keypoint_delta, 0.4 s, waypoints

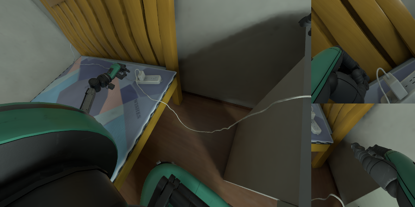R 234 153 125, -5 98 21, -22 -22 95, 23, tips 68 88 86, 31 122 114, 5 130 121, -20 123 115, -44 104 100. L -311 392 541, 32 79 52, -42 61 -68, 0, tips 24 -46 81, 17 -52 126, 6 -44 76, -10 -40 68, -22 -39 62. Base. Head 39 35. Camera 1009, -25 81 54, 96 29 0

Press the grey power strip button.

R500500500t500500500m500500500r500500500l500499500 L509534525t498501499i500504499m500500498r500500498l500500497 B500500500
